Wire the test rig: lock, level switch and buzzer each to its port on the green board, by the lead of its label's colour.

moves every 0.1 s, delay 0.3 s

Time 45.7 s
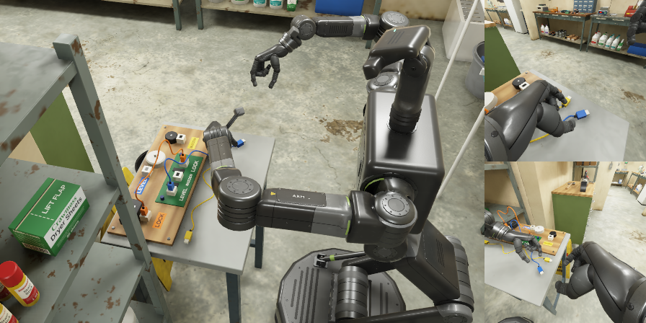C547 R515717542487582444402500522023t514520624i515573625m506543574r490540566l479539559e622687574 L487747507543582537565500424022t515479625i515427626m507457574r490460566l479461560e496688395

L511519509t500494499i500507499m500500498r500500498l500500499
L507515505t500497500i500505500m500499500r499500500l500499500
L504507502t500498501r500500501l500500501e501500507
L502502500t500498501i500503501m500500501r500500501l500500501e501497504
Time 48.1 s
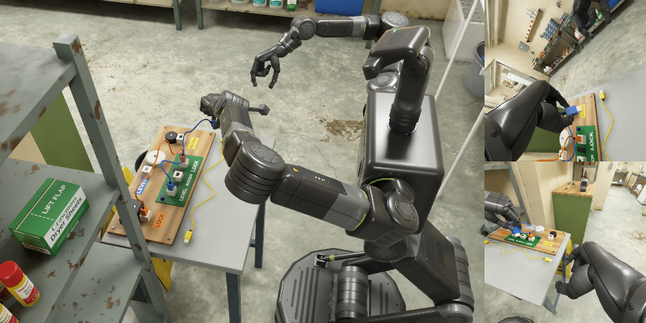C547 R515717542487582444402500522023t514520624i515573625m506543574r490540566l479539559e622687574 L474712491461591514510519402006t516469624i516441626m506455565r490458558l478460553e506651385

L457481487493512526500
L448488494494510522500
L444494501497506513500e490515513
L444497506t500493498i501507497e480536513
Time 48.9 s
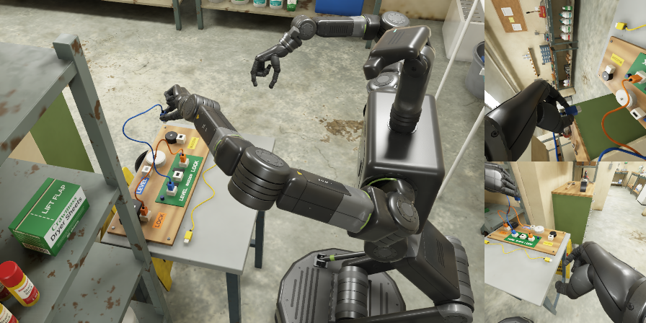C547 R515717542487582444402500522023t514520624i515573625m506543574r490540566l479539559e622687574 L438698484421558519477500403006t516469624i516441625m506455565r490458559l478459553e502660384

L486559497i502512496r500500499l500500499e493538507
L498561494m500500499e496531498
L504558490t501492498i501508497e497525494
L507550486t500496499i500505498l501500500e498517491
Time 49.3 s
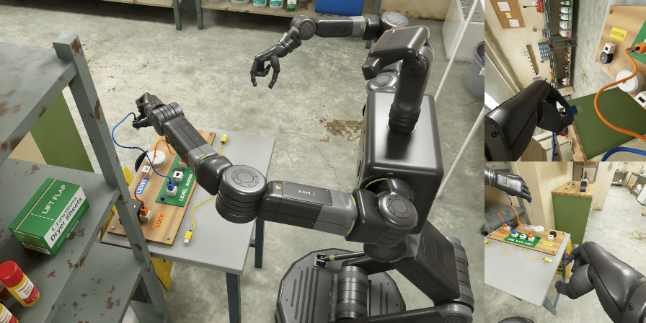C547 R515717542487582444402500522023t514520624i515573625m506543574r490540566l479539559e622687574 L419717486421558519477500403005t516468624i516441625m506455564r490457557l478458551e497680391

L508536484i500506498m500500502r500500501l501500501e499508488
L507522484500501500500t500495499l501501502e500501488
L506510489r500501502e500497493
Le500498497
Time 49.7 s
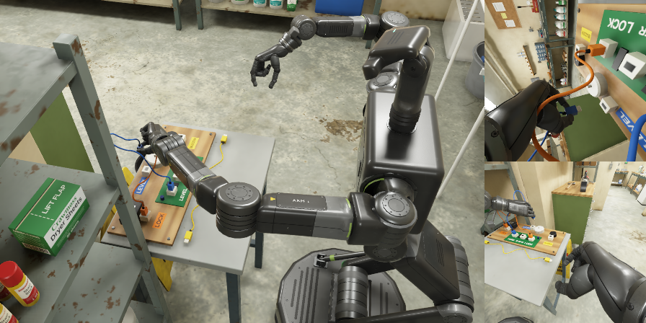C547 R515717542487582444402500522023t514520624i515573625m506543574r490540566l479539559e623687574 L421736482420557519477500403006t516469624i516441625m506455563r490457556l478458551e496687387

hold
hold
L500498499
hold
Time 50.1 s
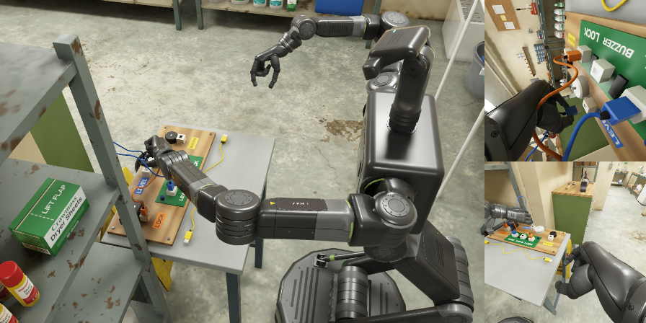C547 R515717542487582444402500522023t514520624i515573625m506543574r490540566l479539559e622687574 L423741478421557520476500403006t516469624i516441625m507455565r490458558l479459553e496687385

hold
L499503498501499502500e500496505
L500508499502499503500e501494506
L502507500502500503500
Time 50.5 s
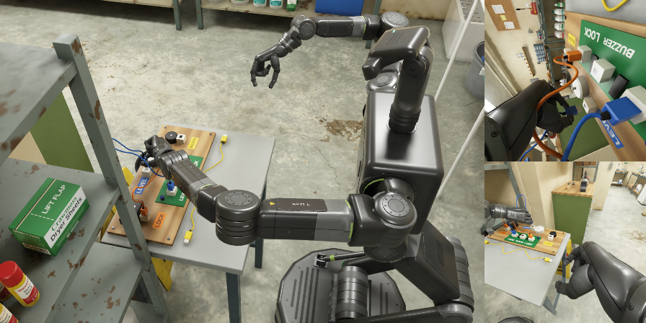C547 R515717542487582444402500522023t514520624i515573625m506543574r490540566l479539559e622687574 L423741478421558520476500403006t516469624i516441625m507455565r490458558l479459553e496687385

L502505499
L501504498501500500500
L500502498
L500502499502499500500
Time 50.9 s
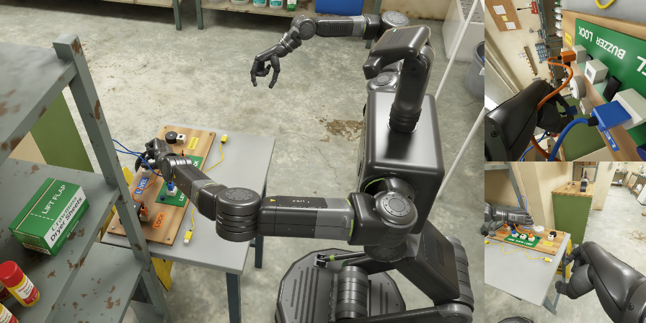C547 R515717542487582444402500522023t514520624i515573625m506543574r490540566l479539559e622687574 L422744478419554520476501403006t516469624i516441625m507455565r490458558l479459553e496687386

L500502499
L500502497502499500500t501494498m500501501
Lt502492498i501508498
Lt502491498i502509498m500500499r500499499l500499499
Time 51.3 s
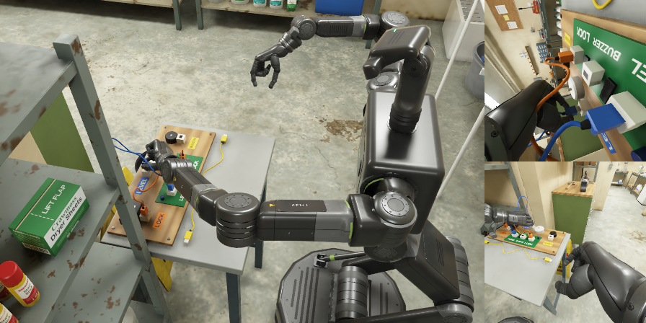C547 R515717542487582444402500522023t514520624i515573625m506543574r490540566l479539559e622687574 L422745478419554521477503403006t515469624i516441625m507455565r490458558l479459553e496691384

Lt502490498i502511497m500499498r500499498
L500501499t502489497i502512496
Lt502489497i502513495l500500499
Lm500500499
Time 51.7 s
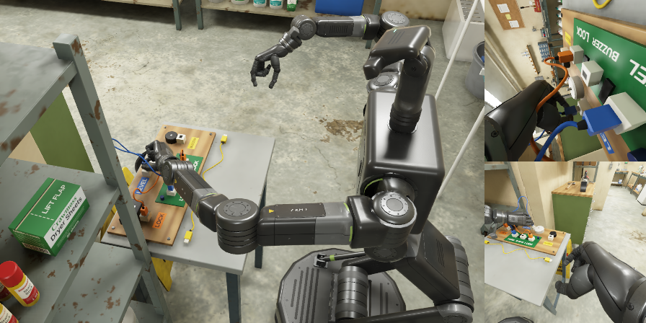C547 R515717542487582444402500522023t514520624i515573625m506543574r490540566l479539559e622687574 L422745478418554521477504403005t515468624i516441626m507456564r490457558l478459552e496693383

Lt503488496r500499499
L501502499501499499500t503483494i502517493
L501503500504496498500t504474490i504526488m500500501
L500503499506494498500t505472489i506528487
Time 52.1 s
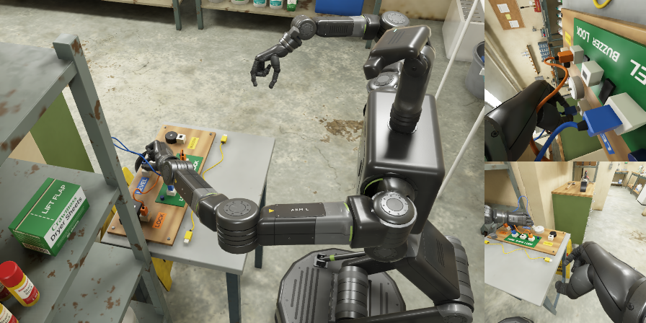C547 R515717542487582444402500522023t514520624i515573625m506543574r490540566l479539559e622687574 L422745478418554521477504403005t515468624i516441625m507455563r490457557l478459551e496693384

L500504498503498499500m499500500
R500499499 L500504498498503500500m500500499
L504506503495506501500t508473488i506528486e496464516
L502506500494506501500e498451525
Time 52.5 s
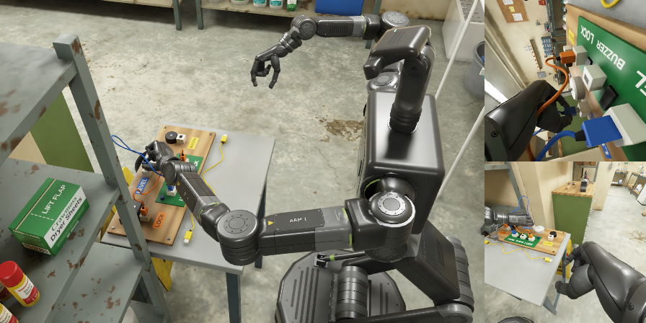C547 R515717542487582444402500522023t514520624i515573625m506543574r490540566l479539559e622687574 L423745479419554521482510402004t513467624i516442625m506455564r490456556l478459551e497702381

L500505497497503500500
L498503495502497499500
L498504496505494498500t510474490e501543481
L497504493506493498500
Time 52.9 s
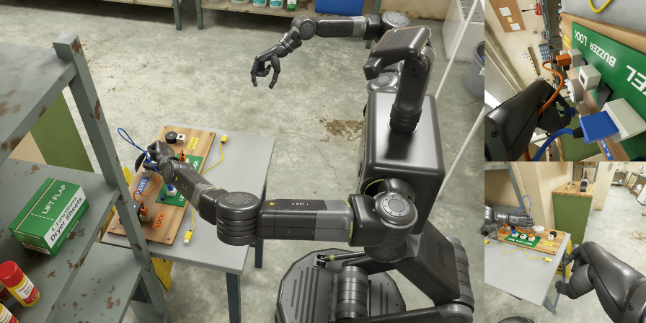C547 R515717542487582444402500522023t514520624i515573625m506543574r490540566l479539559e622687574 L423746479419554523475504403003t512466623i516441625m507455563r490456556l478459551e496687387

L498504495506493498500
L499506497
L498507498498502500500
L501508501494507501500
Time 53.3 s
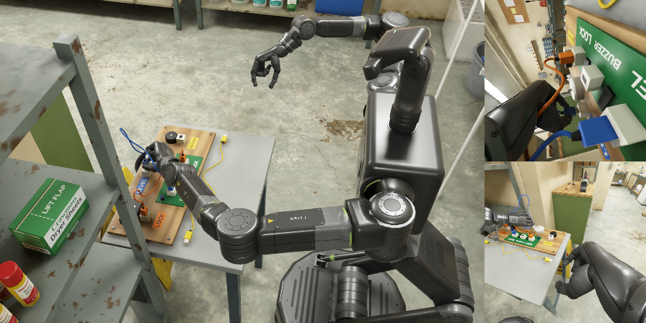C547 R515717542487582444402500522023t514520624i515573625m506543574r490540566l479539559e622687574 L423746479418554521483513402004t513467623i516442625m507455563r490456556l478459551e497704380

L499507498493507501500t510473489
L499507496497502499500
L498507496502496498500
L498508496504495498500
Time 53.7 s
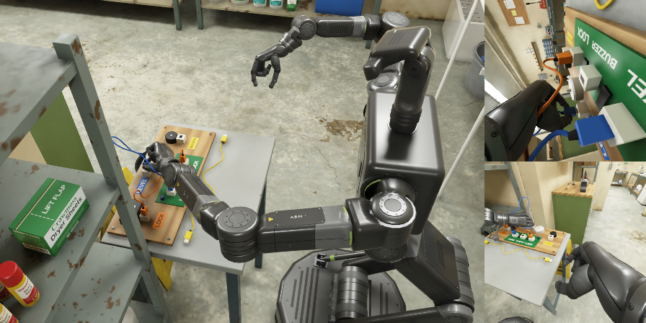C547 R515717542487582444402500522023t514520624i515573625m506543574r490540566l479539559e622687574 L423746479419553524476507403004t514467623i516442625m507455563r490456556l478459551e496694384

hold
hold
L499508497499499499500
hold
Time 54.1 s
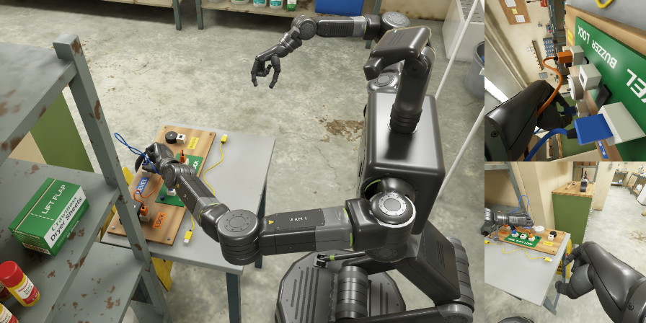C547 R515717542487582444402500522023t514520624i515573625m506543574r490540566l479539559e622687574 L422746478418553522481512403004t514467623i516442625m507455563r490456556l478459551e497702381

hold
hold
hold
Lt510473489
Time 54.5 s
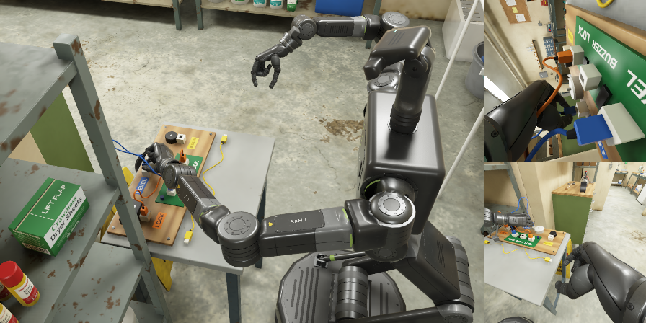C547 R515717542487582444402500522023t514520624i515573625m506543574r490540566l479539559e622687574 L422746478418553522481512402004t514467623i516442625m507455563r490456556l478459551e497702381

hold
L499508498500499499500t510471487i506529485
L499510497503496498500t510470487
L499512496505496497500
L499515497500501499500t511470487
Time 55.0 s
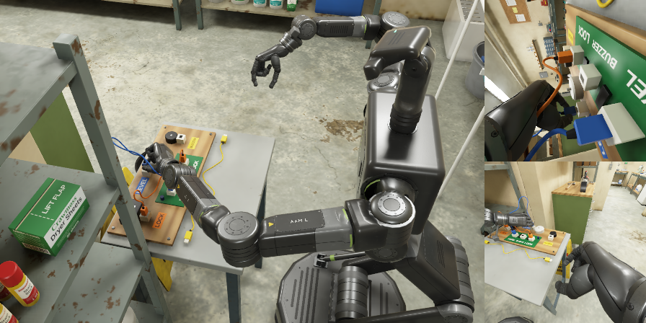C547 R515717542487582444402500522023t514520624i515573625m506543574r490540566l479539559e622687574 L422746478418553522481512402004t514467623i516442625m507455563r490456556l478459551e497703381

L498516497496504500500
L499518498498501499500t505471487i506530484
L498519497502496497500
L497518495
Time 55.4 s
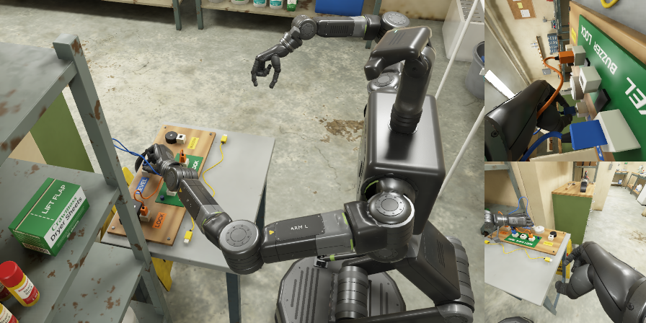C547 R516716542487582444402500522023t514520624i515573625m506543574r490540566l479539559e622687574 L423747478418552524481514403003t514467623i516442625m507455563r490456556l478459551e497704380

hold
hold
hold
hold
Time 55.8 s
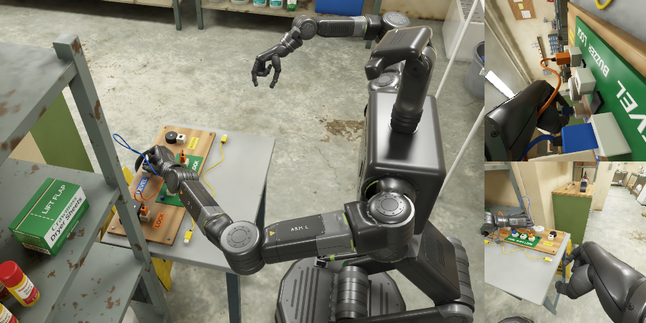C547 R516717542487582444402500522023t514520624i515573625m506543574r490540566l479539559e622687574 L423748478418552523484518403001t507464622i516440625m507455563r490456556l478459551e498710380

hold
hold
L498509498493502499500t508481493i504524490
L499504499489505500500t502495499i501507498
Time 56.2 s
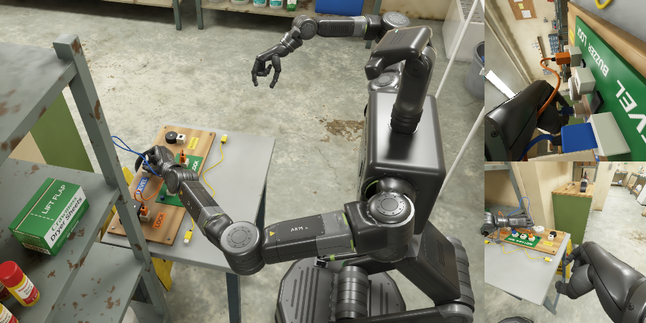C547 R516717542487582444402500522023t514520624i515573625m506543574r490540566l479539559e622687574 L423748478418552523484518403001t507464621i516440625m507455563r490456556l478459551e498710380

L500501500489506501500t500501500i499500500
L499500499492504501500i499500500
L499498498495502501500i500500499
Lt501500500i500499500
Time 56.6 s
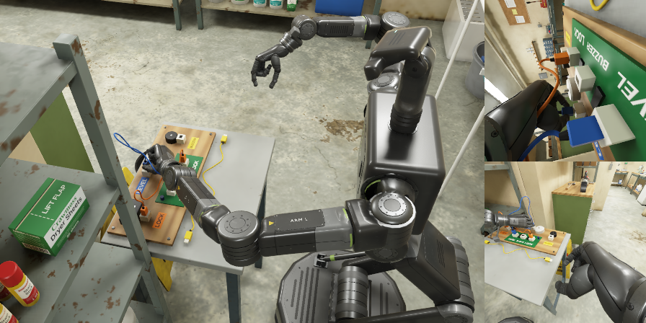C547 R515717542487582444402500522023t514520624i515573625m506543574r490540566l479539559e622687574 L423748478419554522478508403003t507465622i516439626m507455563r490456556l478459551e496698383

Lt500504500i500497500
Li500497500
Li500497499
L502499501500500499500t503501501m500501503r500502502l500501501
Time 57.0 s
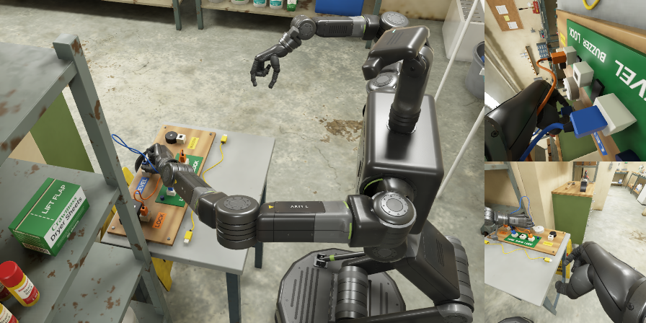C547 R515717542487582444402500522023t514520624i515573625m506543574r490540566l479539559e622687574 L422748478419554521477503403006t507467622i515436626m507455563r490456556l478459551e496691385

L505501505500501497500t505501502i499500500m500501506r500501503l500501503
L502498502499500495500t506502502m500500507r500502506l501503504
L497493497498499495500t505501501i500501500m500500503r500501505l501501505e507458534
L496492496498499495500t504500501m500500502r500501504e508470527
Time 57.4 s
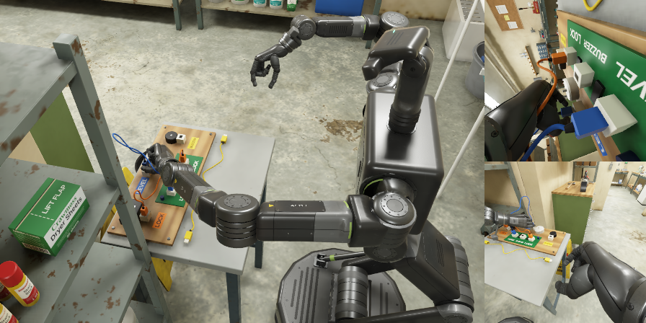C547 R515717542487582444402500522023t514520624i515573625m506543574r490540566l479539559e622687574 L423748479420556522476504403011t509470623i515433625m507456566r490458558l478460552e496688388

L499494497498500493500m500500502r500501503l500499503e505484520
L500495498497500491500t501500500r500500502l500500502e504492512
L499493499497500490500m499500502r500500502e503496510
L499495499497500489500m499500502l501500501e503500510
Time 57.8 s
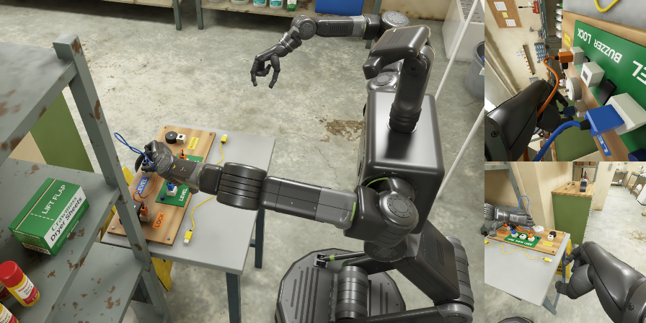C547 R515717542487582444402500522023t514520624i515573625m506543574r490540566l479539559e622687574 L422747479425563520477503403012t514472624i515434625m507456570r490459564l478461557e499675399

L499494500496500488500m500500502e502504511
L498491500496499486500t501496500i500504500m500500503e502507514
L498492499496499485500m500500502l500500501e502513518
L498493498496499487500t500496500i500504500e503515518
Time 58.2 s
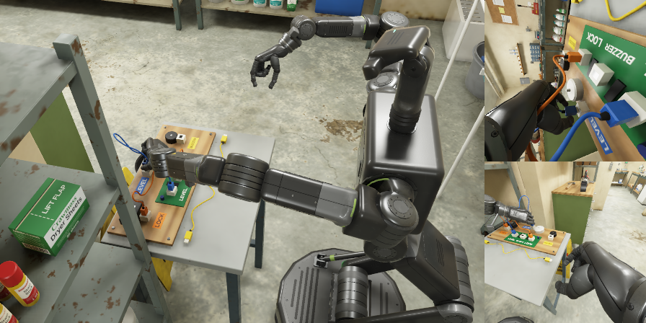C547 R515717542487582444402500522023t514520624i515573625m506543574r490540566l479539559e622687574 L422744479435574517476501403012t515472624i515434625m506456572r490459565l479461559e499675403

L499493498t500497500i500505500e501509510
L501495499t500497500e499503502
Lt500497500i501505500e499500499
L501497499t500497500i501505500
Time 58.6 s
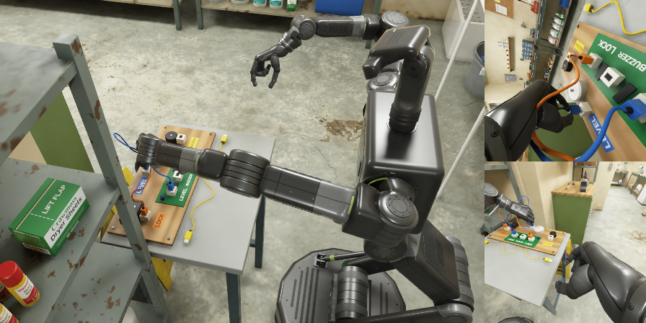C547 R515717542487582444402500522023t514520624i515573625m506543574r490540566l479539559e622687574 L421742478448585512477500403005t515467624i515439626m506456574r490459566l479461560e500679409

L501498499500500500500t500496500i501505500
Li501506500
Lt500501500i501506499
Li501508498
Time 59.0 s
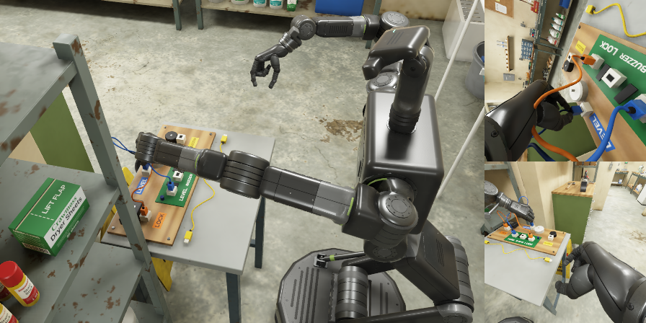C547 R515717542487582444402500522023t514520624i515573625m506543574r490540566l479539559e622687574 L421741478448585512478500403000t515464624i516444626m506456574r490459566l479461560e500679408

Lt500497499i500505498
Lt500491498i501508497m500500499r500500499l500500499
Lt501486496i502512495m500500497r500500497l500500497
Lt501485495i502515494l501500497
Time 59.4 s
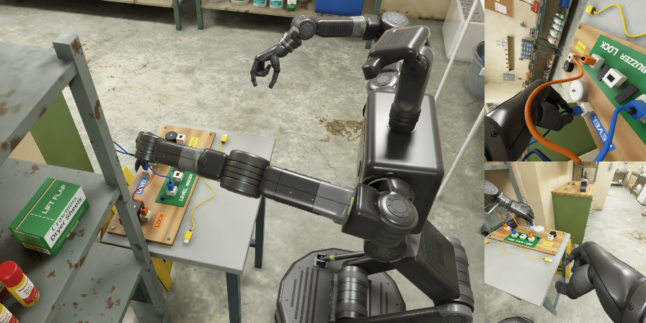C547 R515717542487582444402500522023t514520624i515573625m506543574r490540566l479539559e622687574 L421741479448585512478500403000t515466625i516447626m506456574r490459566l479461560e500679408

Lm500500497r500500497
Li503514495m500500497r500500497l501499498
Lm500500497l500500498
L501501499m500500497r500500497l500500498
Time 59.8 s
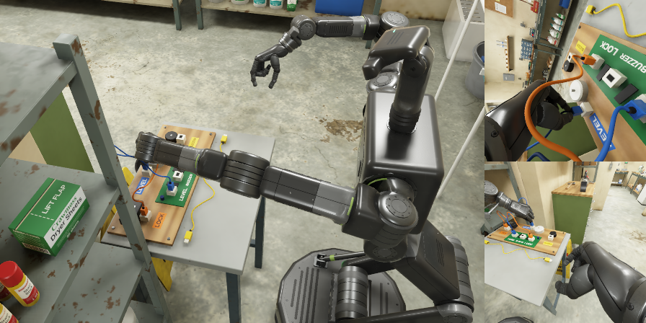C547 R515717542487582444402500522023t514520624i515573625m506543574r490540566l479539559e622687574 L421741478448585512478500403000t515464624i516447626m506456571r490459563l479461557e500679408

L502504499500499500500m500500497l500500498
L502507499i500514494m500500497r500499497l500499498
L501509498500498500500m500500497l500499498e498506497
L500511497500496499500m500500497l500499498e498506496
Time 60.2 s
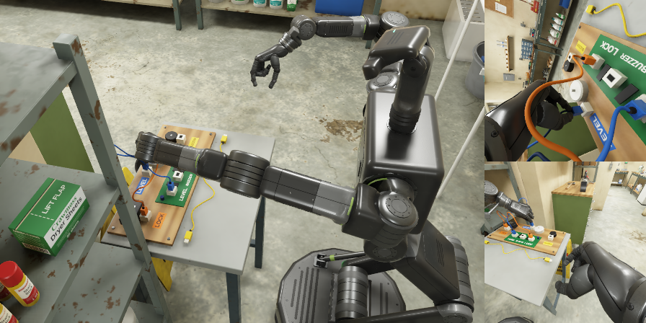C547 R515717542487582444402500522023t514520624i515573625m506543574r490540566l479539559e622687574 L421741479448585512478500402000t516464624i519448626m506456567r490460559l479460554e500679408

L500513496500494499500m500499498r499499498e499502496
L500515496499497499500e498507499
L501516496499503499500e497514498
L500518495e497517497
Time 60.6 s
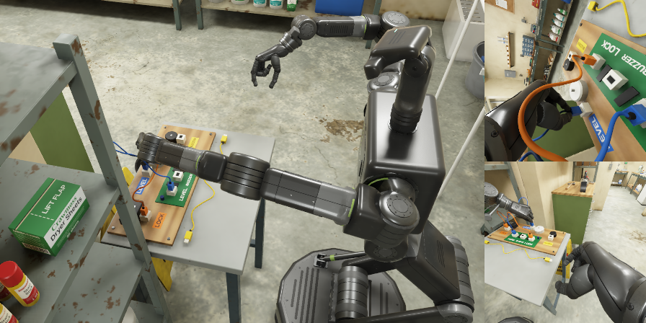C547 R515717542487582444402500522023t514520624i515573625m506543574r490540566l479539559e622687574 L421742478447584510484501401000t513463624i516447626m506456564r490458557l478459552e500679407

L500519495499496498500e498509496
L499520495498494498500e500506498
L499518495498498499500e499509498
L498518494498502499500
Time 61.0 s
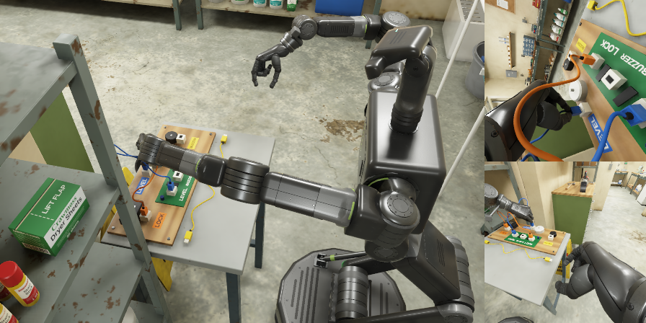C547 R516717542487582444402500522023t514520624i515573625m506543574r490540566l479539559e622687574 L422743478447584510484501401000t513462624i516447626m506455563r490458556l478459552e499681405

hold
hold
hold
hold
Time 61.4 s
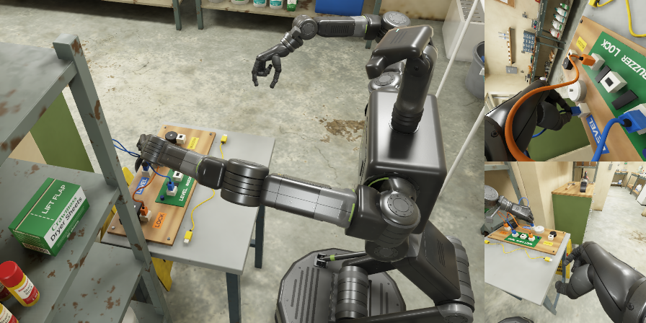C547 R516717542487582444402500522023t514520624i515573625m506543574r490540566l479539559e622687574 L422743478446584509485501401000t513462624i516446626m506455563r490458556l478459552e498681404

hold
L498511496498503498500t503490497i502513495r500499500
L499506498498505498500t503500499i501501498m500499503r500500503l501501503
L499502499499505499500t502511501i499488500m500503506r500502508e498510502
L500500499499504500500t502514501i499484500m500501506l501502506
L500498499t501514501i499482500r500501503l500501505
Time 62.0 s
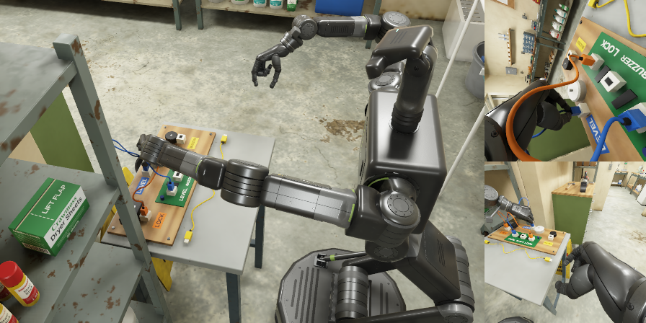C547 R516717542487582444402500522023t514520624i515573625m506543574r490540566l479539559e622687574 L422743478447584510483501402000t513462624i516446626m506455563r490458556l478459552e498682404

L502495500500501500500t500507500i499491499m500500502r500500502
L505488499t500502500i499498500m500500502r500500502l500500502e499496494
L507479497m500500502e498489488
L506463496501500502500m500500502
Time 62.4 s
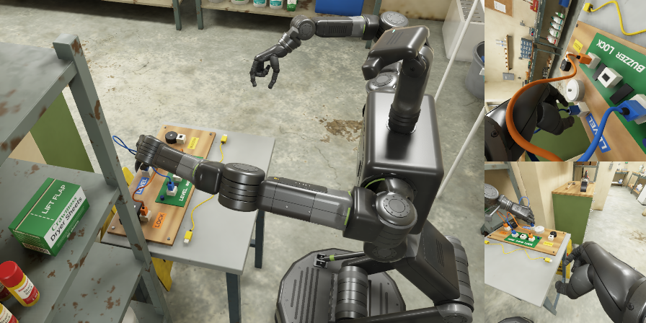C547 R515717542487582444402500522023t514520624i515573625m506543574r490540566l479539559e622687574 L421744478448585511478500402018t515476624i515429625m506456570r490460563l479461558e498684404

L506448497501500504500i500501500m500500502r500500501
L504438498502500507500m500500502
L505436497502500510500t500503500i500498500
L513440489503500512500
